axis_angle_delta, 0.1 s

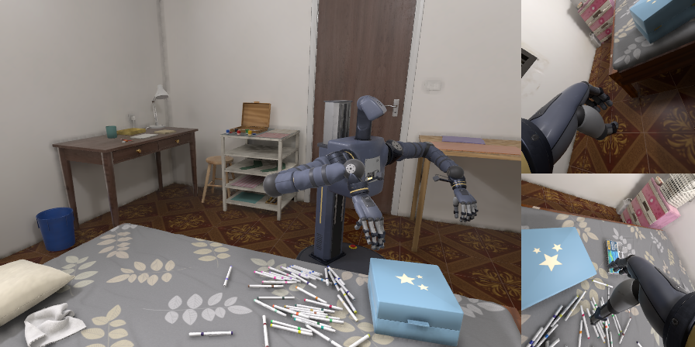R 406 -458 305, -10 3 -100, 95 -30 -10, 96, tips 15 -12 123, 21 106 124, 4 106 125, -13 107 122, -27 101 104. L 430 271 177, 6 -6 -100, -77 64 -9, 34, tips 15 -23 124, 21 -71 125, 4 -72 125, -13 -72 122, -28 -74 109. Base. Camera 932 -1333 791, -75 60 -28, 62 78 0

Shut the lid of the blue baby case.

right position: -0.1 0.0 0.1; rotation: -0.40 -0.42 0.81 0.4; thumb: 0.0 0.0 0.1; index: 0.0 0.0 0.0; middle: 0.0 0.0 0.0; ring: 0.0 0.0 0.0; little: -0.1 0.3 -0.2
left position: 0.0 0.0 0.0; gripper: 3.3; thumb: 0.0 -0.1 0.0; middle: 0.0 0.0 -0.1; little: 0.0 0.0 0.0
base: 0.0 0.0 0.0
